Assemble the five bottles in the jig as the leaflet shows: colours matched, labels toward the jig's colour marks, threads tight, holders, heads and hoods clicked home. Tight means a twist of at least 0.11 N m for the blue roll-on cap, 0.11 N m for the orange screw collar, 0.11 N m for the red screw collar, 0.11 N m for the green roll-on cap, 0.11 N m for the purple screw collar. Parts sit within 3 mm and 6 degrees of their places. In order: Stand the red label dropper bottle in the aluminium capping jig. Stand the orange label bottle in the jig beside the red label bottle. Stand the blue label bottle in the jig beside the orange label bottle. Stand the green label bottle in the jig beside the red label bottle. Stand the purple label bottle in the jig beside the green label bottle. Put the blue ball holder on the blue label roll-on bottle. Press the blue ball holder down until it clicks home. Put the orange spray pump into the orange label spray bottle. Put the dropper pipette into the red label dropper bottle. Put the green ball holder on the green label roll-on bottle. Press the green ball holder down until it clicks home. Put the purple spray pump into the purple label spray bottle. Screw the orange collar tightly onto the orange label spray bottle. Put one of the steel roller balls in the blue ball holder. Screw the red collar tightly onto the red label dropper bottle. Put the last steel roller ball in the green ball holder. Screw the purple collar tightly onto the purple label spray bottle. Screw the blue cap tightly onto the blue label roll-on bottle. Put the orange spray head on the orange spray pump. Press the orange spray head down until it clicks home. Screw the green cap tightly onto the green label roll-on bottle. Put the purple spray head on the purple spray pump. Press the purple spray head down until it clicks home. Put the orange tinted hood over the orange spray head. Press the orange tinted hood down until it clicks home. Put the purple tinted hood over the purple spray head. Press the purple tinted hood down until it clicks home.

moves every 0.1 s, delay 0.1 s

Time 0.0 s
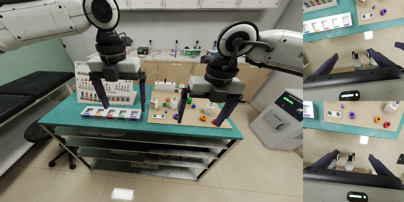C539 R544575314500600500599500490128e608519277 L476564321500600500599500490128e406510296 E506539

hold
B500500504
B500500513
B500500525
L499500500 B500500537
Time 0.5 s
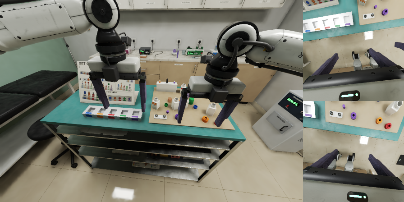C539 R544575314500600500599500490128e609519276 L476564321500600500599500490128e407510297 E506539

R499500500 B500500549
L499500500 B500500558
R499500501 B500500565
L499500500 B500500570
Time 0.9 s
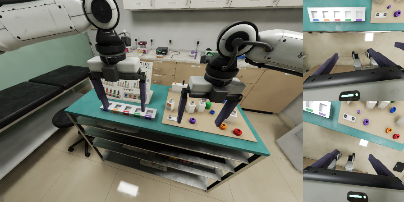C539 R543575314500600500599500490128e608519277 L475564321500600500599500490128e406510296 E506539

R499500500 B500500574
B500500575
B500500573
L500500499 B500500569
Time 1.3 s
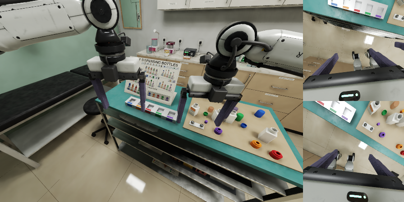C539 R543575314500600500599500490128e608519278 L475564321500600500599500490128e406510295 E506539

B500500564
B500500556
B500500547
B500500536
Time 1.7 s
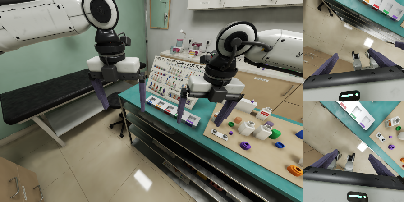C539 R543575314500600500599500490128e608519278 L475564321500600500599500490128e406510295 E506539

R501500499 L501500500 B500500524
B500500511
R502500500 L502500501 B505500501
B516500496
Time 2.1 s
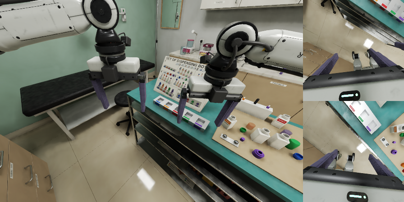C538 R544575314500600500599500490128e608520278 L476564322500600500599500490128e406510295 E506539

B530500493
B543500491
L500501502 B552499489
B558499487
